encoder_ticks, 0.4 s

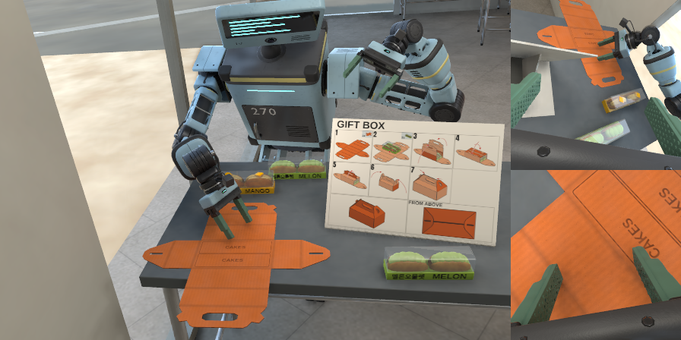R joints 96 0 -42 56 -123 83 -36, 670 33 27, 15 50 -86, 96 -28 0, 75. L joints 38 71 58 140 -69 86 42, 343 330 332, 72 -49 -50, -35 -87 35, 110. Torso joints 329. Base. Camera 1584 437 732, -83 -31 -47, -30 95 -9
3141,2045,1571,2685,653,2987,1636,75,2477,2855,2709,3641,1263,3031,2520,110,329,0,0,2048

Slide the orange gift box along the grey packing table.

3129,2046,1566,2683,649,2973,1632,75,2477,2855,2709,3641,1262,3031,2520,110,329,0,0,2048
